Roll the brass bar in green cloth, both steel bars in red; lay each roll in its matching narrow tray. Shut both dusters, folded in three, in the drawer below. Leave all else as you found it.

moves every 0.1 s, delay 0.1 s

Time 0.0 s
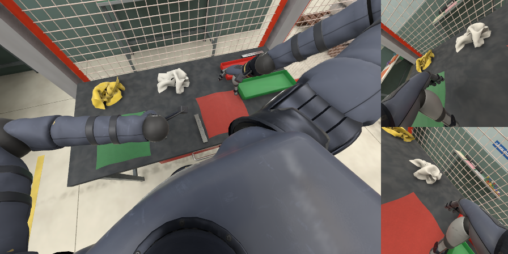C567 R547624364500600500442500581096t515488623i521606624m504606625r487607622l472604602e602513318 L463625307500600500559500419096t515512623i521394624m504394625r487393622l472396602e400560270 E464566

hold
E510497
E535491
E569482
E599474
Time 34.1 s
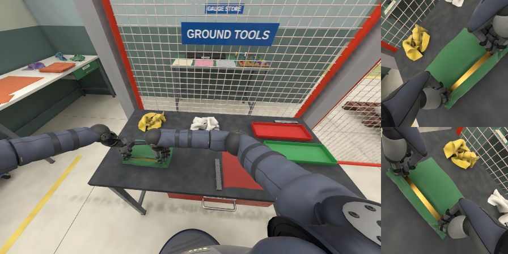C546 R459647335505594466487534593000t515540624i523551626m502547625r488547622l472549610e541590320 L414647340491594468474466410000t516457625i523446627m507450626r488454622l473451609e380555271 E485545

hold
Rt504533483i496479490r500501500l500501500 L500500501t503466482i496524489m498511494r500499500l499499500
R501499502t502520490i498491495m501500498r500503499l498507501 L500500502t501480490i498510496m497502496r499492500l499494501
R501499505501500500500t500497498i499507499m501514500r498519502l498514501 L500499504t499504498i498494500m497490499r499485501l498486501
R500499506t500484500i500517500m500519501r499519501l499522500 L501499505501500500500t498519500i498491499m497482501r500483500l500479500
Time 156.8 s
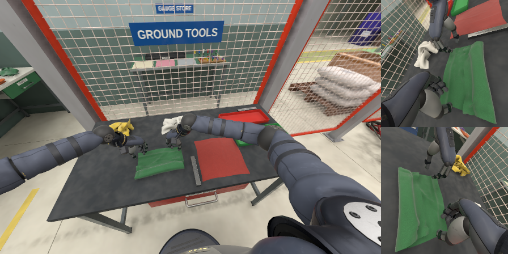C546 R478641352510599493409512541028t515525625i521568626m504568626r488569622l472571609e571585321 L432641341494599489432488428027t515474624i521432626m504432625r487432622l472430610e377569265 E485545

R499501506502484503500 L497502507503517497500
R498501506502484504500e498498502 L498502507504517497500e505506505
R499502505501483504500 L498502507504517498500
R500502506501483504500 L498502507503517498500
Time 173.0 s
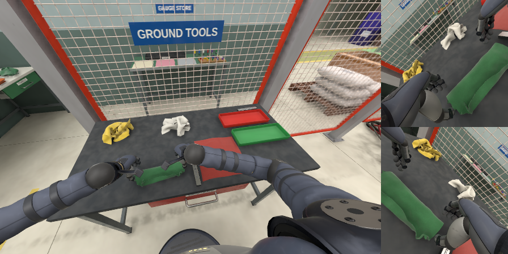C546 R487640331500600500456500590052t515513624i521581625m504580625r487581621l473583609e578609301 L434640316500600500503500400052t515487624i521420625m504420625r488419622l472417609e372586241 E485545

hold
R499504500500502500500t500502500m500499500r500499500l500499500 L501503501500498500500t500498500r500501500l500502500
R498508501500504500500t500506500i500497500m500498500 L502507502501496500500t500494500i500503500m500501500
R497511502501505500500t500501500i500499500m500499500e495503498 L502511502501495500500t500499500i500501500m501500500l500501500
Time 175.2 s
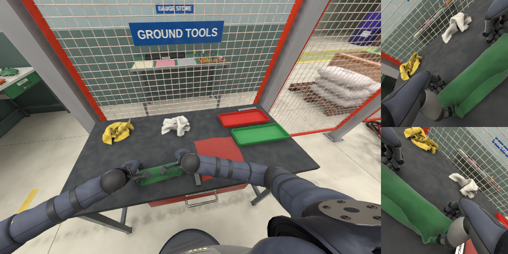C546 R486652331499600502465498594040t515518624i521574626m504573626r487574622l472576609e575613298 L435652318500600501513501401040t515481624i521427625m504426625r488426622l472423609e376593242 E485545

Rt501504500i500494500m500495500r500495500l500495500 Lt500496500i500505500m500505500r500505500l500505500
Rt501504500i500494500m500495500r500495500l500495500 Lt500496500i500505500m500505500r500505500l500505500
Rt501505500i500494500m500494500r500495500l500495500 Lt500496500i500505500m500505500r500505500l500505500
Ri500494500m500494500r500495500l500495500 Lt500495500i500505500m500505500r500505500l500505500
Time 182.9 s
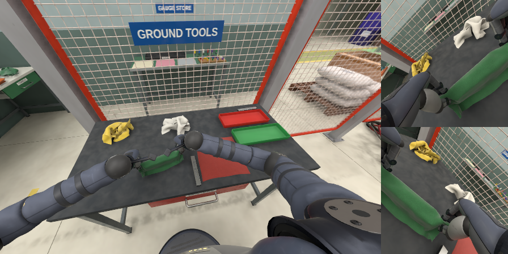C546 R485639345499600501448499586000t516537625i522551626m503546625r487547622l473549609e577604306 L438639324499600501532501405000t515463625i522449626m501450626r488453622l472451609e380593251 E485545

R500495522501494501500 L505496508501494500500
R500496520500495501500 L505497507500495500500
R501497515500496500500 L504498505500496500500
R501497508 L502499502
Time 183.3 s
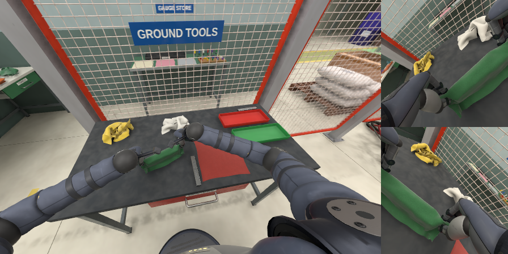C546 R485638354499600501441499581000t516537625i522551626m503546625r487547622l473549609e576601309 L440638328499600502540502408000t515463625i522449626m501450626r488453622l472451609e384595256 E485545

R500497503
hold
hold
hold
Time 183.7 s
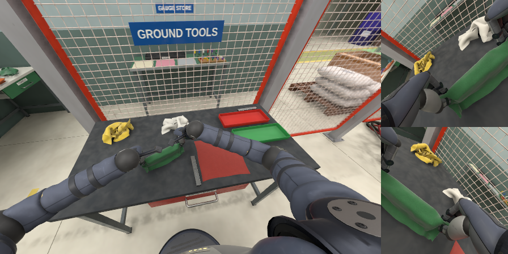C546 R485638356499600501440498580000t516537625i522551626m503546625r487547622l473549609e576600309 L440638328499600502541502409000t515463625i522449626m501450626r488453622l472451609e385595257 E485545

R499498503503499502500 L498499502503500502500
R497498506507499504500 L496499505506500504500
R496498507509500506500 L495498506509500505500
R495499507510500507500 L494498507511500506500
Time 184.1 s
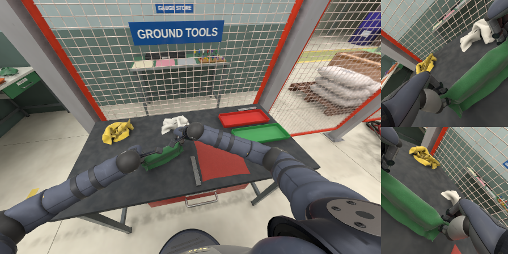C546 R483638358494599510440489579000t516537625i522551626m503546625r487547622l473549609e577602308 L439638331494599510541511410000t515463625i522449626m501450626r488453622l472451609e385596256 E485545

R495498508511500507500 L494499506511500507500
R496498507512500507500 L495499506511501507500
R497498506512500507500 L496499505512501507500e499501497
R497499506512500507500 L496500504512500507500
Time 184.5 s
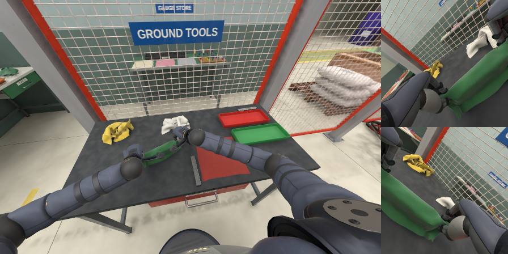C546 R480638362484595526442470576000t516537625i522551626m503546625r487547622l473549609e578606303 L436638335484595526538531413000t515463625i522448626m501450626r488453622l472451609e385597255 E485545

R498500505512500507500e504509488 L496500504511500507500
R498502504511500507500 L497503502510500506500
R499505503509500506500 L498506501509500505500
R500507500506500504500 L499509500507500504500
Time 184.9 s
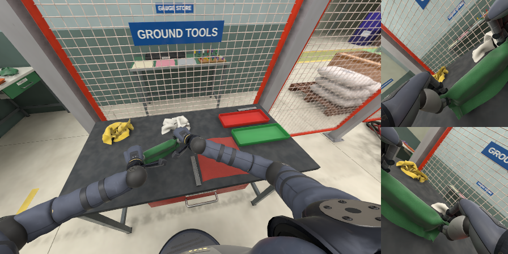C546 R479640364475588540446453570000t516537625i522551626m503546625r487547622l473549609e579611297 L434640337476588540535546419000t515463625i522448626m501450626r488453622l472451609e387600254 E485545

R503507497502500501500 L501507496503500501500
R504506494498500498500 L503506493498500499500
R505504493495500497500 L504505491495500497500
R505503493494500496500 L504504491493500496500
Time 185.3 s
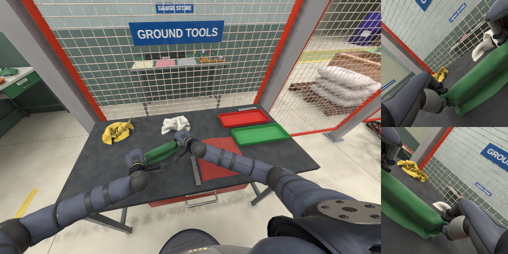C546 R480644362477589538445455571000t516537625i522551626m503546625r487547622l473549609e580612296 L435643335476589539536545418000t515463625i522448626m501450626r488453622l472451609e388602253 E485545

R506502492493500496500 L504503491492501496500
R506502492492500495500 L504502492492501495500
R505502493491500494500 L504502492492500494500e497496502
R505501493491500495500 L504502491491500495500
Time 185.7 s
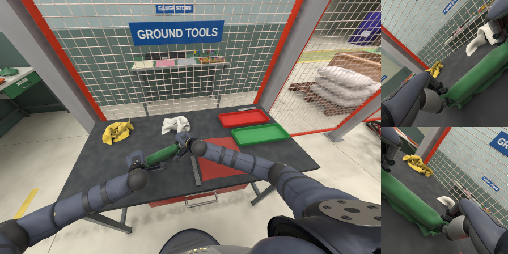C546 R482646359484595527443468576000t516537625i522551626m503546625r487547622l473549609e580609299 L438645332484595528539532413000t515463625i522448626m501450626r488453622l472451609e387601253 E485545

R505501493491500495500 L504502491491500495500
R505502492490500494500 L504502492491500494500
R505502492490500494500 L504503491490500494500
R505502493491500494500 L504503492490500494500
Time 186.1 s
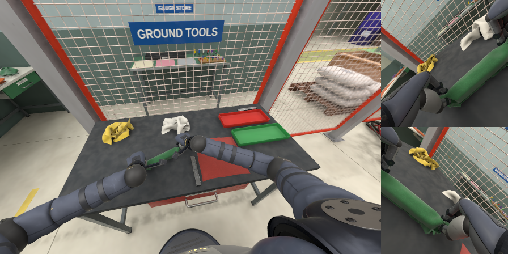C546 R484647355492599514441484579000t516537625i522551626m503546625r487547622l473549609e580606302 L440647328492599514541516410000t515463625i522448626m501450626r488453622l472451609e386600253 E485545

R504501495492500495500 L503501493492501495500
R503500496494499496500e498492508 L502500495494501496500
L501500497
R501499499499500499500
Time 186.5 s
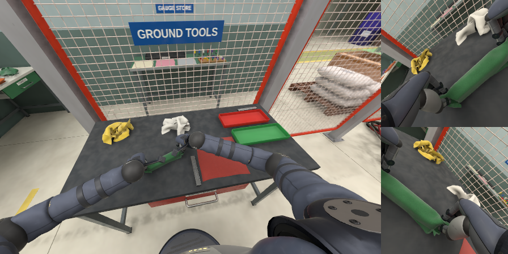C546 R486648353497600505440494580000t516537625i522551626m503546625r487547622l473549609e579605305 L441648326497600505541506409000t515463625i522448626m501450626r488453622l472451609e386600254 E485545

R501499499 L500499498
hold
hold
R501501499 L500501498
R501503498 L500503497
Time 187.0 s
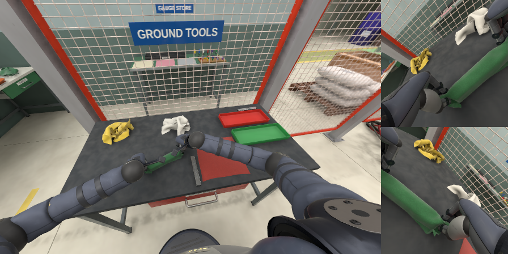C546 R486649353497600505440495580000t516537625i522551626m503546625r487547622l473549609e579604305 L441649326497600505541505409000t515463625i522448626m501450626r488453622l472451609e386600253 E485545

R501503496 L500503495
R501502494 L501502494
R502501493 L501501493
R502501492 L501501492
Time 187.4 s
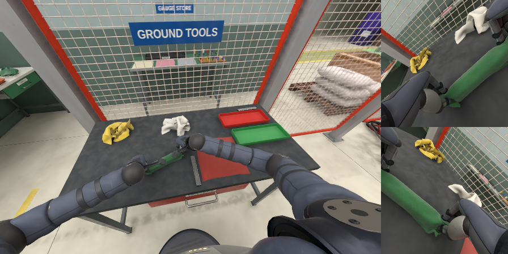C546 R486650351497600505440494580000t516537625i522551626m503546625r487547622l473549609e579605304 L441650324497600505541506409000t515463625i522448626m501450626r488453622l472451609e386600252 E485545

R501501492 L501501492
R501500492 L501500492
R501500492 L501499492
R501500493 L501500492e498498499
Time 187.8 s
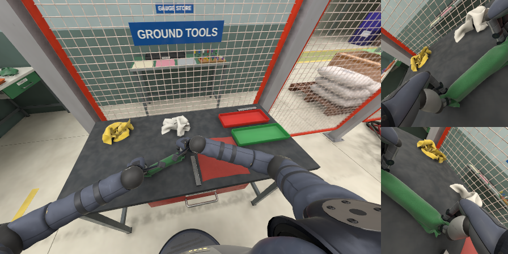C546 R486650348497600505440494580000t516537625i522551626m503546625r487547622l473549609e580606303 L442650321497600505541506409000t515463625i522448626m501450626r488453622l472451609e385601251 E485545

R502500493 L501500492
R502500493 L501500493
R501500493 L501500494
R501500495 L500500495
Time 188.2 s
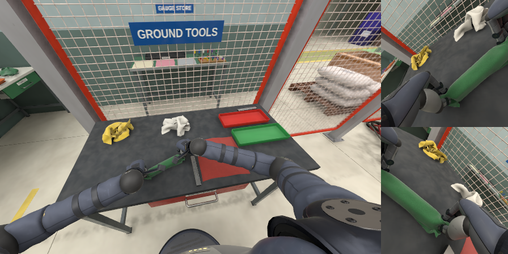C546 R487650345497600505440494580000t516537625i522551626m503546625r487547622l473549609e581606302 L442650318497600505541506409000t515463625i522448626m501450626r488453622l472451609e385600250 E485545

hold
hold
hold
R500496500 L500496499
R500493500 L500493499
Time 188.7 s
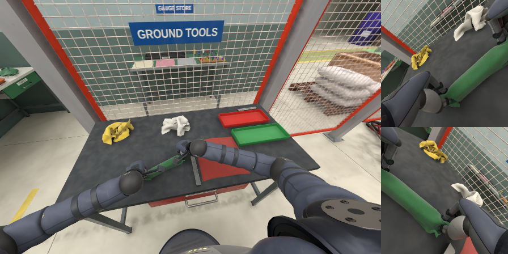C546 R487650344497600505440495580000t516537625i522551626m503546625r487547622l473549609e582607301 L442650317497600505541505409000t515463625i522448626m501450626r488453622l472451609e384600249 E485545

R500490501 L500490501
R500487502 L499488502
R500486503 L499486503
R500485503 L499485503
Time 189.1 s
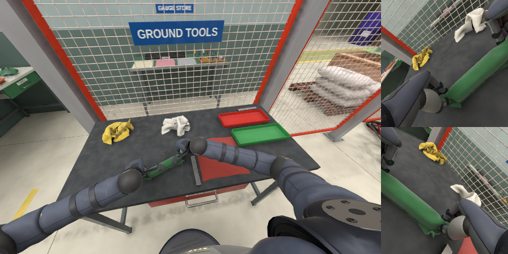C546 R487646344497600505440495580000t516537625i522551626m503546625r487547622l473549609e581605303 L442646317497600504541505409000t515463625i522448626m501450626r488453622l472451609e384599250 E485545

R499485505 L499484505
R498485508 L498484507
R497485511 L496484511
R496484514 L495484514
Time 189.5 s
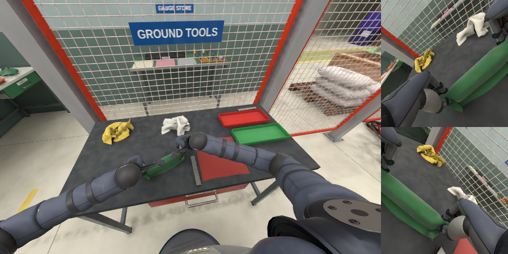C546 R486641347498600505440495580000t516537625i522551626m503546625r487547622l473549609e580604305 L442641319497600504541505409000t515463625i522448626m501450626r488453622l472451609e384598252 E485545

R496484517 L495484516e499490510
R495484519 L494484518e499489511
R494483521 L493484521
R493483522 L492484522
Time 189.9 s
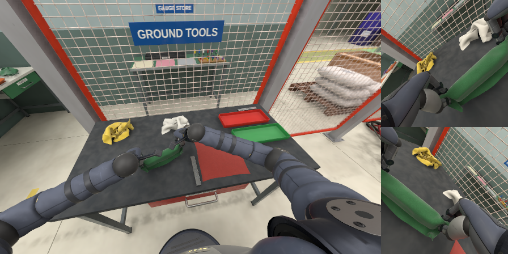C546 R484635355498600504440495580000t516537625i522551626m503546625r487547622l473549609e576600310 L439635327497600504541505409000t515463625i522448626m501450626r488453622l472451609e384594257 E485545

R494486520e491489511 L493485520
R496489515 L495488515
R499492508 L497492508
L499495502
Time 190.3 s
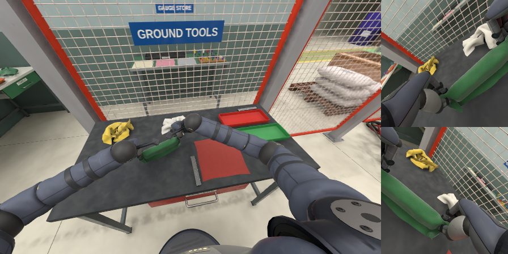C546 R481631362498600504440495580000t516537625i522551626m503546625r487547622l473549609e573597313 L437631335497600504541505409000t515463625i522448626m501450626r488453622l472451609e385592260 E485545

hold
hold
hold
hold
R499497501 L498497500 B500500499
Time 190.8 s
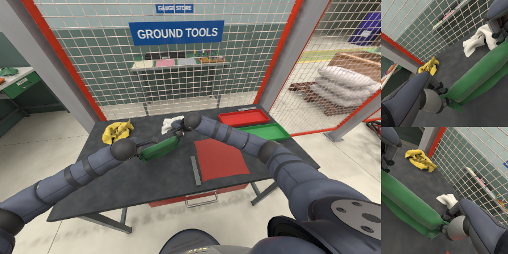C546 R481630362498600505440495580000t516537625i522551626m503546625r487547622l473549609e572597313 L437630335497600504541505409000t515463625i522448626m501450626r488453622l472451609e384592260 E485545

R499497500 L498497499 B500500497
R498497500 L497497498500499500500 B500500494
R497498499500499500500 L497497498 B500500492
R496497499 L496497498501499500500 B500500489
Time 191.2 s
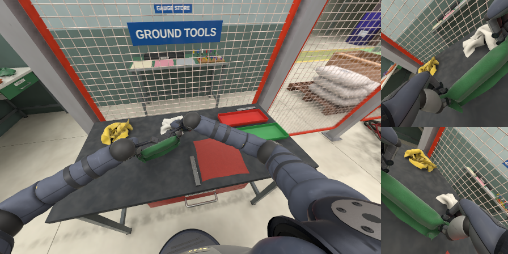C546 R480630362498600505440495580000t516537625i522551626m503546625r487547622l473549609e571597314 L436630335497600504541505409000t515463625i522448626m501450626r488453622l472451609e384591259 E485545

R494497499500498501500 L494497496501498500500 B500500487
R491497499 L492497495500498500500 B500500485
R488498498500498500500 L490498494500498500500 B500500484
R486498497500497500500 L488498492500497500500 B500500482
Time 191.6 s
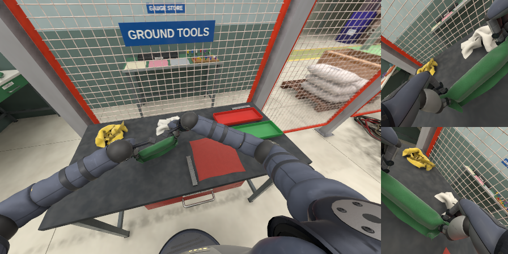C546 R476630361497600504437495578000t516537625i522551626m503546625r487547622l473549609e568597314 L432630333497600504544505410000t515463625i522448626m501450626r488453622l472451609e382591257 E485545

R484497497500496500500 L486498491500496500500 B500500480
R483497497501496500500 L486497491501496500500 B500500479
R482497496501496500500 L485498490501496500500 B500500478
R481497495500496500500 L484498488500496500500e490493488 B500500478
